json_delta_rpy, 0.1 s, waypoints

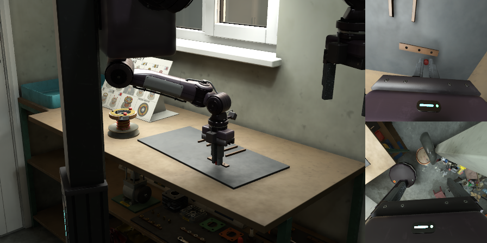R 343 -496 1227, 0 0 -100, 0 -100 0, 110. L 370 170 831, 0 0 -100, 43 -90 0, 13. Base. Camera -236 -1201 1466, 31 90 -31, 94 -33 0

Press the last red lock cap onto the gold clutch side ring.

{"right": {"position": {"x": 0.0, "y": 0.6, "z": 0.3}, "rotation": {"roll": 0.0, "pitch": -0.1, "yaw": 0.0}}, "left": {"position": {"x": -0.4, "y": 0.4, "z": 10.9}, "rotation": {"roll": 0.1, "pitch": 0.0, "yaw": 0.5}, "grip": 0.00}, "base": {"forward": -0.3, "left": 0.3, "turn_left": 0.0}}
